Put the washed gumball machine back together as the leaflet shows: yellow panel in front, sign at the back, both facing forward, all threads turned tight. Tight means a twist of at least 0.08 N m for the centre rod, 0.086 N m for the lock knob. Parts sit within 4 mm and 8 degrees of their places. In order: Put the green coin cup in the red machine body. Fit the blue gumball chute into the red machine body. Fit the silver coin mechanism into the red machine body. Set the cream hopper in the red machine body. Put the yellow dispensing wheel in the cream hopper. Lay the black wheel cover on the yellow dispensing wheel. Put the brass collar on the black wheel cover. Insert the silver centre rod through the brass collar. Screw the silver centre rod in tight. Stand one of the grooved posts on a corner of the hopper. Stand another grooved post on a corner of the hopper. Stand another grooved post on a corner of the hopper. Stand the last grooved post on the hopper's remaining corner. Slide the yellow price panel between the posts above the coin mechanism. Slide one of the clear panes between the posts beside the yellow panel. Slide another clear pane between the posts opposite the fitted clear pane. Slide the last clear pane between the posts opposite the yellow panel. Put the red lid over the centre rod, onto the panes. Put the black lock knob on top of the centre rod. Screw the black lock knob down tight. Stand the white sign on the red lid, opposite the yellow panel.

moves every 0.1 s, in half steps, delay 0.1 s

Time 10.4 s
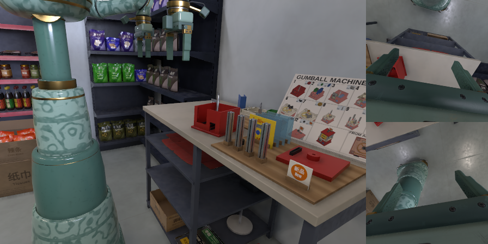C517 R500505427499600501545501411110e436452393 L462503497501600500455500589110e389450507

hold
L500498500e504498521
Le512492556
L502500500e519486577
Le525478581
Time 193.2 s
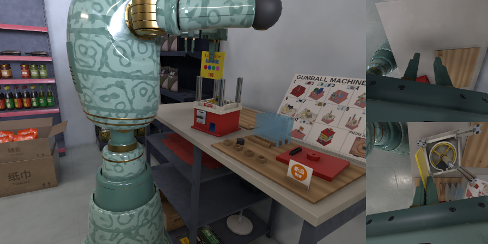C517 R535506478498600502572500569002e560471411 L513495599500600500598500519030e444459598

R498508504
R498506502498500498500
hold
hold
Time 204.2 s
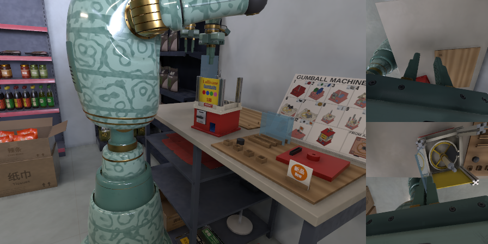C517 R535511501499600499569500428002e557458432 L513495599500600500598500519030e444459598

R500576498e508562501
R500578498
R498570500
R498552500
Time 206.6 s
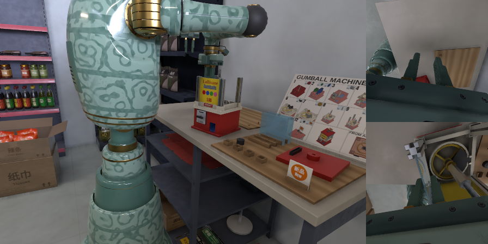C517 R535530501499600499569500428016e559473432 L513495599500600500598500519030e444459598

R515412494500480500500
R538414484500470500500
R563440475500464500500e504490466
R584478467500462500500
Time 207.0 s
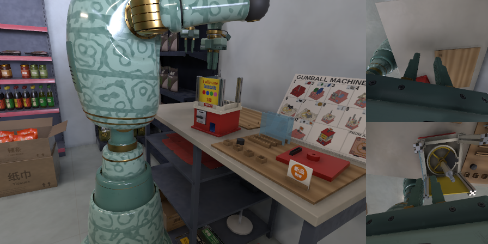C517 R539513499499600499578500438016e558462429 L513495599500600500598500519030e444459598

R593510460498462500500
R594524454498462500500
R590530450500460498500
R587532446500460498500
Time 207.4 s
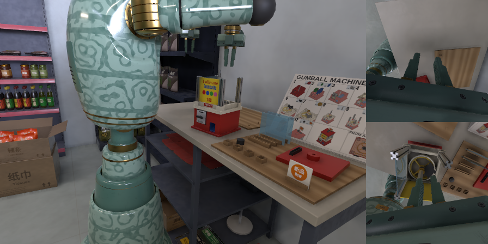C517 R558512492499600499593501462016e560468420 L513495599500600500598500519030e444459598

R584532439500462498500
R578532434500462498500e497550457
R573532430500462498500
R569532425500462498500
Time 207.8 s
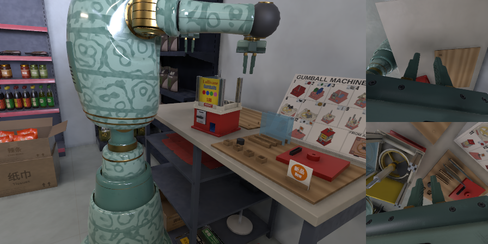C517 R576518480499600500600501491016e560478410 L513495599500600500598500519030e444459598

R563534421500462498500
R558538418498460498500
R551550423498460498500
R542564434500462498500
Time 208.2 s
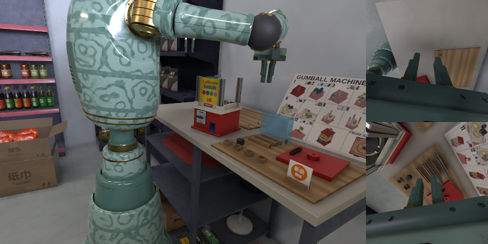C517 R590526463499600500598501519016e557486400 L513495599500600500598500519030e444459598

R532574451500464500500
R520576470500468500500
R508566487500474498500
R500550496500482498500e488536503
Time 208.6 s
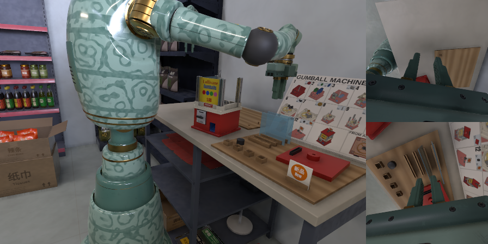C517 R597540452499600500590501544016e554496395 L513495599500600500598500519030e444459598

R498528500500488498500
R500512502
R500502502
hold
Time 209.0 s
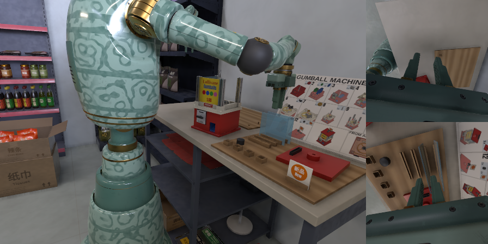C517 R597548452500600500585500553016e552501395 L513495599500600500598500519030e444459598

R498500500500500500504
R498508500
R498524502
R498538502500502500500
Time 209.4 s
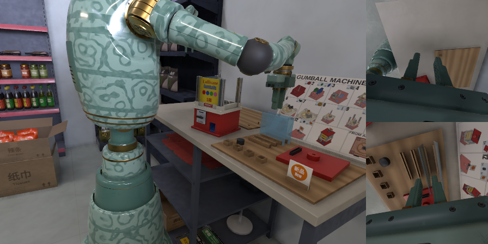C517 R597549452500600500585500553020e552501396 L513495599500600500598500519030e444459598

R498548502
R498550502
R498546500
R500536500
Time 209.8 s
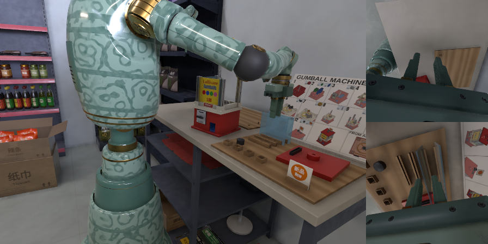C517 R597558453499600500585500552020e550506397 L513495599500600500598500519030e444459598

R500526500
R498516500
hold
hold
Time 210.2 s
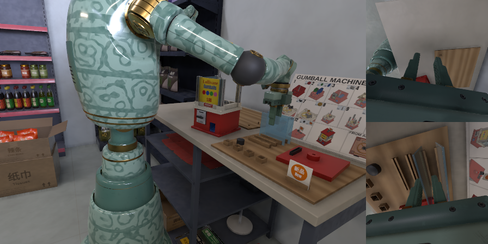C517 R597564453499600500585500552020e549509398 L513495599500600500598500519030e444459598

hold
R500498498500500500480
hold
hold
hold
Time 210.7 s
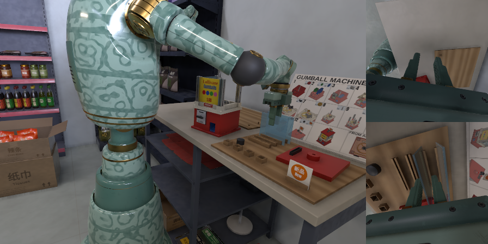C517 R597564452500600500585500552020e549509398 L513495599500600500598500519030e444459598

hold
hold
R500496500
R500478500
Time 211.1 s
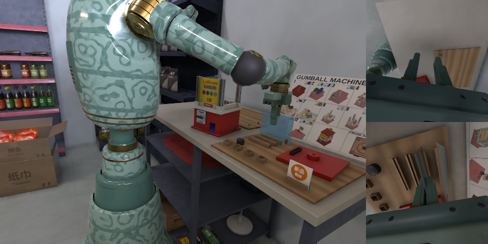C517 R597564452500600500585500552002e549508398 L513495599500600500598500519030e444459598

R498458500
R498436502502500498500
R498420502
R493404505504500498500
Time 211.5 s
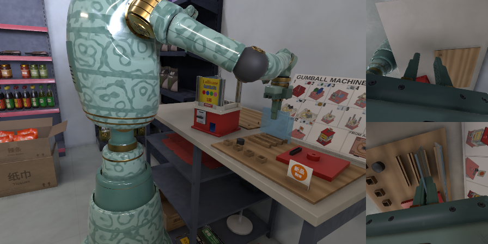C517 R597557453500600501585499552002e550505396 L513495599500600500598500519030e444459598

R487400511504506498500
R476408515506530499500
R468422518508552501500
R461434524507564505500
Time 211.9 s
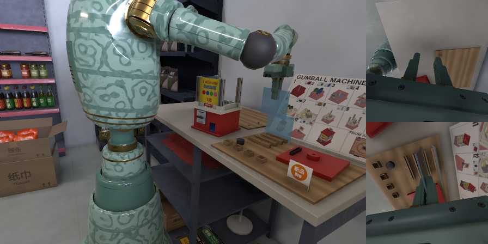C517 R594537455503600504590496544002e553496393 L513495599500600500598500519030e444459598

R457438527505568507500
R452444531505568507500
R448448532505566507500
R446450532503566506500
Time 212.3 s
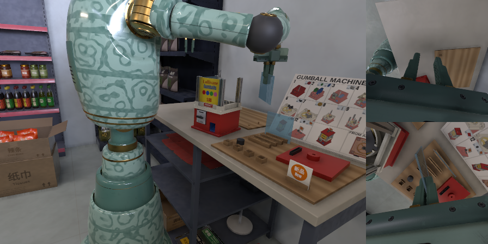C517 R586524460503600507600497498002e555486392 L513495599500600500598500519030e444459598

R446450532504568504500
R446450534502568504500
R446450534500564504500
R442448536500554504500
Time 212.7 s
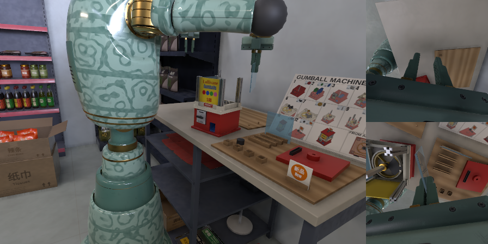C517 R575514467504600507587500451002e557476394 L513495599500600500598500519030e444459598

R440446535498538502500
R440452533498520502500e506458539
R446464530498506502500e504470535
R461486524498500502500e503484527
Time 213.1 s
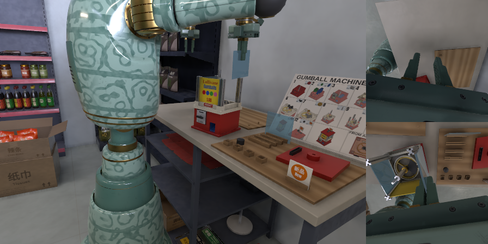C517 R562503474504600504569500428002e558464401 L513495599500600500598500519030e444459598

R476500515e502494516
R487508505e501502506
R496502502
hold
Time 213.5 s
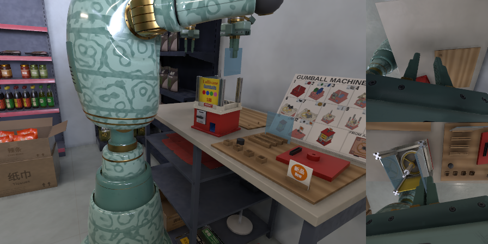C517 R556502478504600503569500428002e558463405 L513495599500600500598500519030e444459598

hold
R500500498
R500504498
R500508498
R500510498502500498500
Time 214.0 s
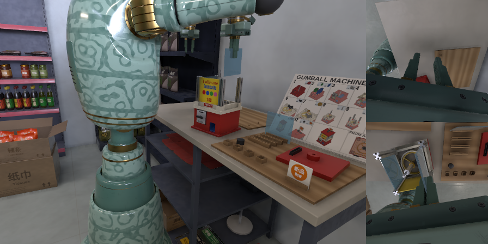C517 R556502478504600503569500428002e558463404 L513495599500600500598500519030e444459598

R500510498
R498510498
R496506498
R496504498498500502500
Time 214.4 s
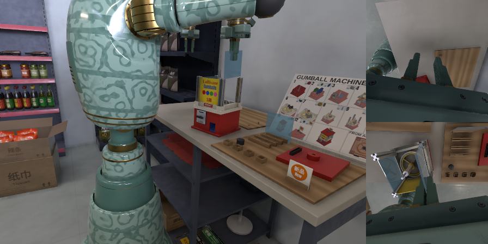C517 R557505477504600504569500428002e558465404 L513495599500600500598500519030e444459598

R498504498
R500506500498500504500
R502508502496500504500
R502510502496500504500
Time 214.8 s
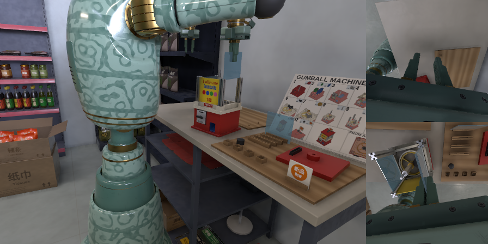C517 R556506477503600503569500428002e558465404 L513495599500600500598500519030e444459598

R502508502498500504500
R500506502
R500504500
hold
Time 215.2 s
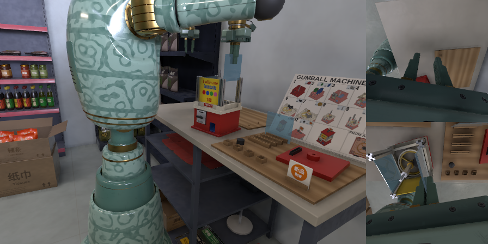C517 R557508478500600501569500428002e559466405 L513495599500600500598500519030e444459598

hold
hold
R500516500498500500500
R500538500
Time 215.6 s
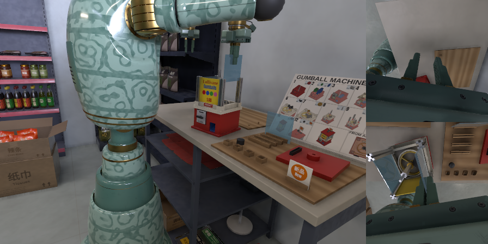C517 R557508478500600501569500428002e559466405 L513495599500600500598500519030e444459598

R498562500
R498576500
R498578498
R500570498e497554494
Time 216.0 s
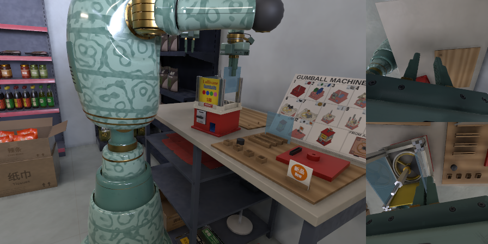C517 R557522478500600499569500428002e559473406 L513495599500600500598500519030e444459598

R500552498e496544498
R498536500
R498518500
hold
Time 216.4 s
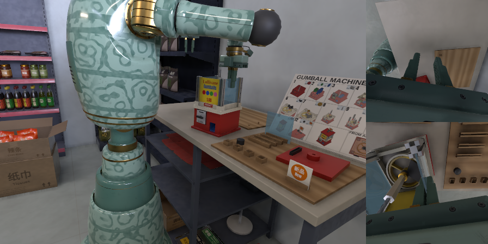C517 R557533478500600500569500428002e559482405 L513495599500600500598500519030e444459598

hold
R500500498500500500514
hold
hold
hold
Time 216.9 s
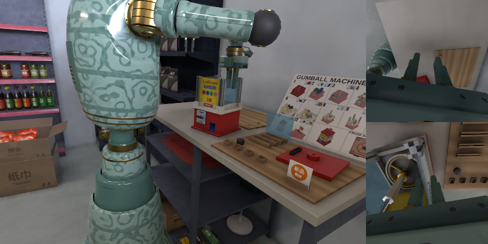C517 R557533478500600499569500428016e559483405 L513495599500600500598500519030e444459598

R498488500
R500470500
R502448498500496500500
R509430495500486500500
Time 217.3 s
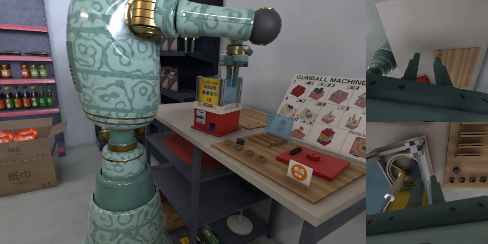C517 R557530478500600500569500428016e559481405 L513495599500600500598500519030e444459598

R530446485500470500500
R562492471500450500500
R583534461500436500500
R589552460500432500500e490566481
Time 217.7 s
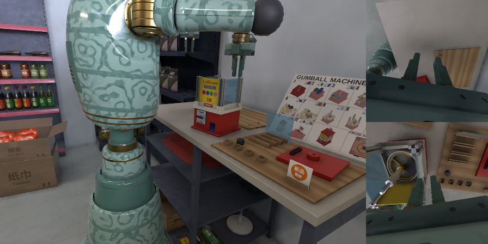C517 R564521475500600500583500444016e559477403 L513495599500600500598500519030e444459598

R587556462500432500500
R583558463500432498500
R583558461500430498500
R585558461500430498500
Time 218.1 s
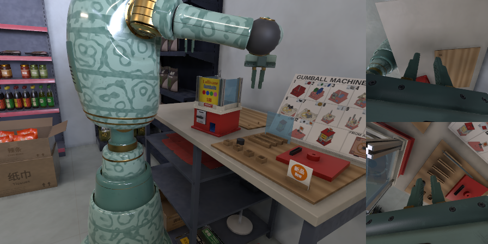C517 R582532467499600500600501491016e557490400 L513495599500600500598500519030e444459598

R579554465500436496500
R570548468498444496500
R555538474498456498500
R538528482500468498500
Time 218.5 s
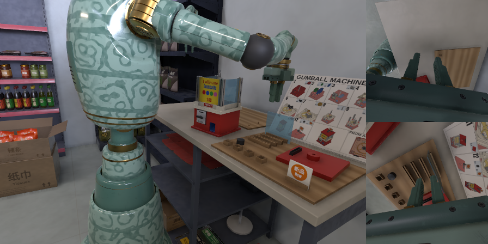C517 R599544459499600500593501538016e555498402 L513495599500600500598500519030e444459598

R523518489500480496500
hold
R502500500500498498500
hold
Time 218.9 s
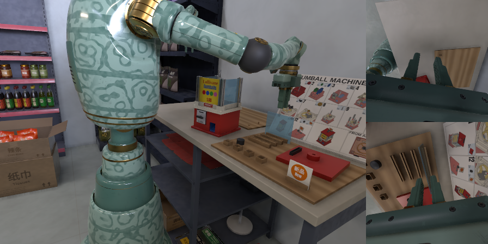C517 R605548457500600500585500552016e555500405 L513495599500600500598500519030e444459598

hold
R498514502500500500504
R498530502
R498544502
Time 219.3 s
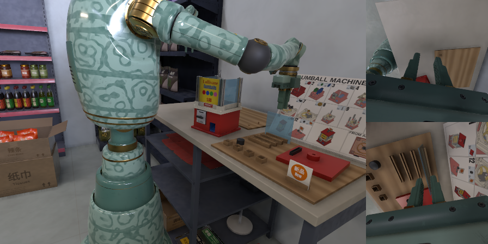C517 R605550457500600500585500553020e554501405 L513495599500600500598500519030e444459598

R500550500
R500550500
R500542500
R498532500
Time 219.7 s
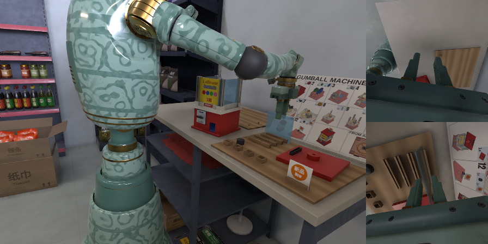C517 R605561457499600500585501552020e553505406 L513495599500600500598500519030e444459598

R498520500
R498510500
hold
hold
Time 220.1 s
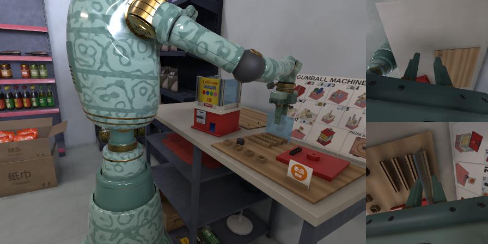C517 R605565457499600500585500552020e552507407 L513495599500600500598500519030e444459598

hold
R500498500498500500480
hold
hold
hold
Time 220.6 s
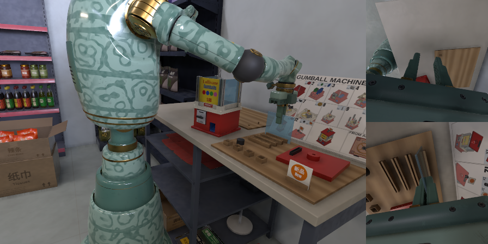C517 R605565457500600499585501552002e552507408 L513495599500600500598500519030e444459598

R498488500
R498468500
R498448514502498500500
R495436540502494500500
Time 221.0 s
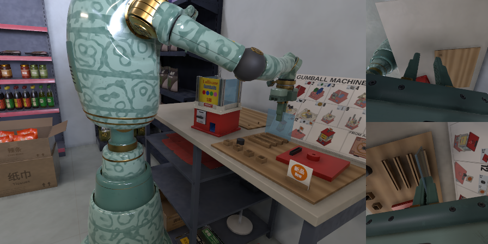C517 R605560458500600500585500553002e552506407 L513495599500600500598500519030e444459598

R490432567502492502500
R486430583502492502500
R482430587502492502500
R476428586502492500500
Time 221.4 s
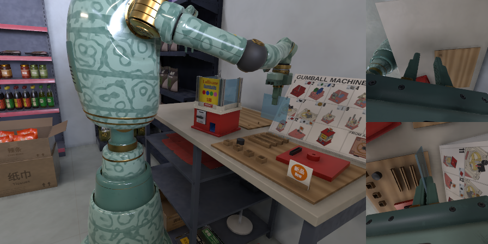C517 R602546472499600501582501557002e556500415 L513495599500600500598500519030e444459598

R469426581502492500500
R461424576502490502500
R450422567502490502500
R439422557502492502500
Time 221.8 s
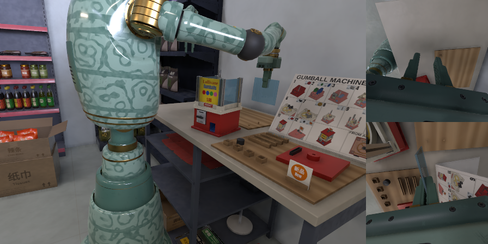C517 R595530489498600502578500563002e557492427 L513495599500600500598500519030e444459598

R430422544504492502500
R424424533504490502500
R417426525502492504500
R412428516500494504500
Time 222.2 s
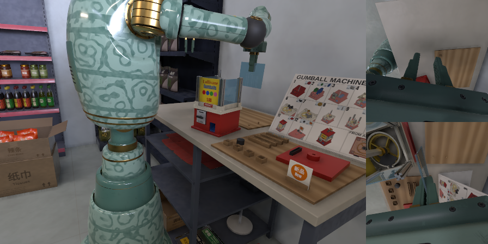C517 R580514498498600504574499568002e558482430 L513495599500600500598500519030e444459598

R412436510
R417450505
R433470502
R452490500e500496498
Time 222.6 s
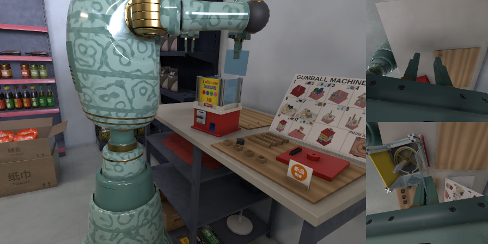C517 R563502500497600503572500569002e559471429 L513495599500600500598500519030e444459598

R472502501502500502500e500508496
Re500506498
R498500498
hold
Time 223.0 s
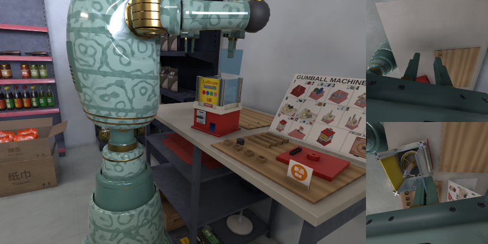C517 R558502500496600504572500569002e559470429 L513495599500600500598500519030e444459598

hold
R500502500
R500506500
R498510498
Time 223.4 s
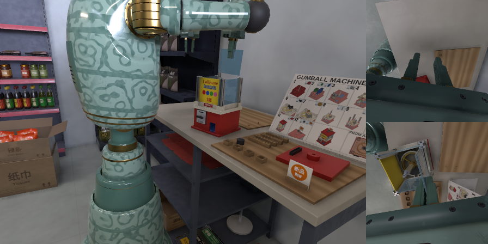C517 R558502500496600504572500569002e559471429 L513495599500600500598500519030e444459598

R498510498
R500508498
R500506500
R500506498
